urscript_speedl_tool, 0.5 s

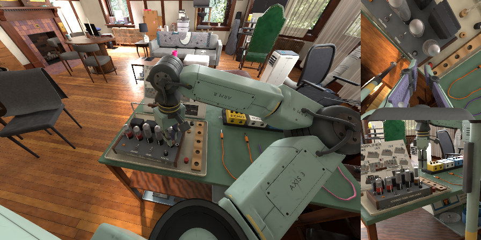R -36 361 283, -3 100 3, 79 0 61, 16. Base. Camera 536, 0 69 72, 100 0 0

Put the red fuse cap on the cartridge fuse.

speedl(in_tool([-0.087, 0.071, 0.176, 0.02, -0.05, -0.39]), a=5)
rq_move(200)
set_base([0.000, 0.000, 0.000])
